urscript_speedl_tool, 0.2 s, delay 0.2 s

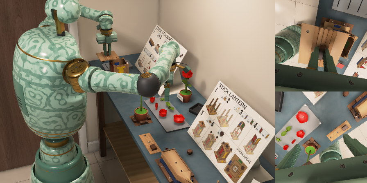R 140 909 1517, 0 100 0, -11 0 -99, 110. L -171 946 2015, 0 100 0, 94 0 35, 13. Base. Camera 1143, 0 51 86, 100 0 0

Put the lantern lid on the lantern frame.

speedl(in_tool([0.000, 0.000, 0.000, 0.00, 0.00, 0.00]), a=5) # right
rq_move(0) # right
speedl(in_tool([0.003, 0.094, 0.038, 0.00, 0.00, 0.00]), a=5) # left
rq_move(255) # left
set_base([0.000, 0.000, 0.00])
